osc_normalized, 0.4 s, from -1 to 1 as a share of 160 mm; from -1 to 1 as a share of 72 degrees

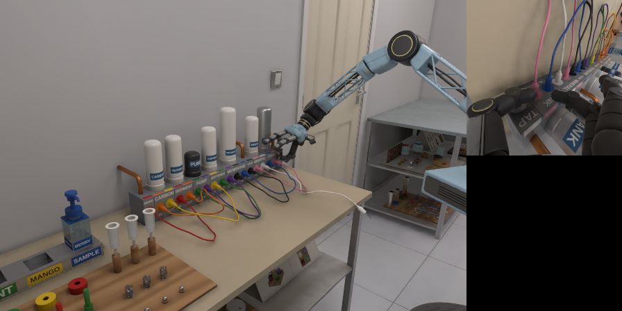R 714 513 878, -19 70 -69, -38 60 71, 26, tips 0 -27 157, 30 108 169, 0 22 160, -30 108 169. Base. Camera -698 1156 1415, 91 -27 -33, -29 -96 0

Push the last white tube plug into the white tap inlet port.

[-0.299, -0.198, 0.165, -0.263, -0.100, 0.002, 0.65, 0.000, 0.013, 0.001, 0.000, 0.052, -0.041, 0.000, 0.000, 0.000, 0.000, 0.062, -0.049, 0.000, 0.000, 0.000]
